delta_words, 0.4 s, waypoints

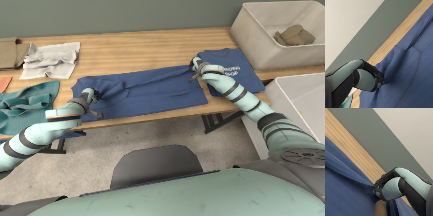R 180 460 466, -6 91 40, -13 -41 91, 0, tips 13 37 103, 18 48 105, 4 46 105. L -287 449 253, -4 95 31, 13 31 -94, 0, tips 13 -41 102, 19 -49 106, 4 -41 102. Base. Head -9 54. Camera 1292, 3 91 42, 100 -3 0

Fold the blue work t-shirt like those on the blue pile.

R up 2 tipnear 3 open 22t500484502i499507500m500509501 L right 0 tipnear 2 open 21t500518503i498495500m499488503 B499500500 E500500
